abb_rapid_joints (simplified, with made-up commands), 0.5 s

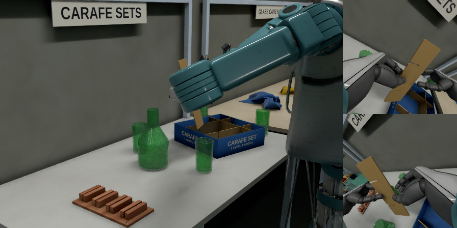R joints 100 30 -125 94 58 5 120, 506 19 231, -26 88 -40, 95 17 -25, 15, tips 14 31 124, 21 62 125, 4 62 125. L joints 58 56 -80 122 7 -34 154, 486 87 228, 24 -91 -33, -91 -33 25, 0, tips 15 -40 124, 21 -53 126, 4 -54 125. Torso joints 381. Base. Camera -238 1151 506, 58 -77 -26, -80 -60 1
T_ROB_R: MoveAbsJ [99.7,30.1,-124.9,94.4,57.7,5.4,120.4], v10, fine, tool0;
T_ROB_R: g_MoveTo 15.5;
T_ROB_R: Set_thumb [14.5,31.4,123.8];
T_ROB_R: Set_index [21.3,61.9,125.2];
T_ROB_R: Set_middle [3.9,62.0,124.8];
T_ROB_L: MoveAbsJ [57.5,56.0,-79.7,122.2,6.8,-34.2,154.0], v10, fine, tool0;
T_ROB_L: g_MoveTo 0.0;
T_ROB_L: Set_thumb [15.2,-40.0,123.8];
T_ROB_L: Set_index [21.2,-53.3,125.7];
T_ROB_L: Set_middle [3.8,-53.7,125.1];
Set_torso [380.9];
Set_base [0.0,0.0,0.0];

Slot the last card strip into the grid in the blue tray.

T_ROB_R: MoveAbsJ [96.0,29.7,-119.2,95.0,57.6,0.6,118.3], v50, fine, tool0;
T_ROB_R: g_MoveTo 15.6;
T_ROB_R: Set_thumb [14.5,31.5,123.8];
T_ROB_R: Set_index [21.8,61.8,125.2];
T_ROB_R: Set_middle [4.0,61.6,124.8];
T_ROB_L: MoveAbsJ [57.6,55.9,-79.7,122.2,6.9,-34.3,153.9], v10, fine, tool0;
T_ROB_L: Set_thumb [16.2,-51.3,119.4];
T_ROB_L: Set_index [20.5,-46.3,123.1];
T_ROB_L: Set_middle [4.1,-49.9,123.3];
Set_base [-0.1,0.2,0.0];
